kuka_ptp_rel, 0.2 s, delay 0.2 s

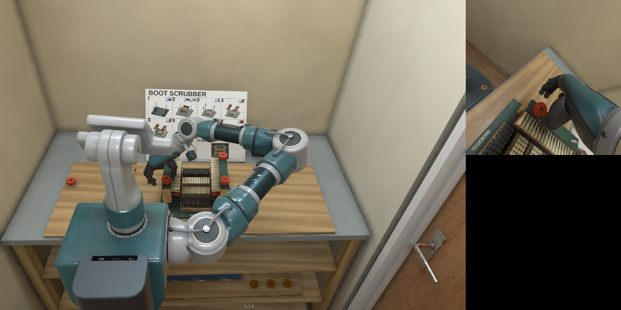R joints 108 46 -108 112 126 -53 -49, 433 -28 159, 1 0 -100, -18 98 0, 45, tips 5 14 124, 24 74 125, 6 74 126, -10 40 66, -22 39 60. Torso joints 683. Base. Camera -424 -153 996, 76 -9 -64, -6 -100 7

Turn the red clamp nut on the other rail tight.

PTP_REL {A1 -1.05, A2 -2.85, A3 0.84, A4 -2.81, A5 0.19, A6 0.02, A7 0.19}
GRIP(41.4)
SET_thumb({thumb_x 1.8, thumb_y 3.3, thumb_z -0.2})
SET_base({forward -0.3, left 0.1, turn_left 0.05})
